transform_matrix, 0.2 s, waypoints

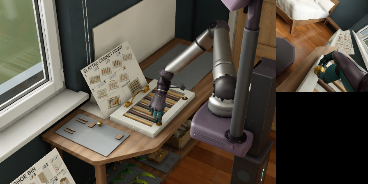R 419 -44 62, 1 0 -100, -15 99 0, 18, tips 16 31 124, 24 63 125, 7 63 124, -10 43 56, -22 42 50. Base. Camera -480 1453 1382, 47 -69 -55, -83 -56 -1
matrix: -0.989 -0.147 0.008 0.419 -0.147 0.989 -0.001 -0.044 -0.008 -0.002 -1.000 0.062; gripper: 0.018; thumb: 0.016 0.031 0.124; index: 0.024 0.063 0.125; middle: 0.007 0.063 0.124; ring: -0.010 0.043 0.056; little: -0.022 0.042 0.050
base: 0.000 0.000 0.000

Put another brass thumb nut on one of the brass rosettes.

matrix: -0.998 -0.069 -0.005 0.419 -0.069 0.998 0.002 -0.044 0.005 0.002 -1.000 0.062; gripper: 0.003; thumb: 0.018 0.044 0.120; index: 0.023 0.055 0.122; middle: 0.006 0.057 0.123; ring: -0.010 0.043 0.055; little: -0.021 0.042 0.051
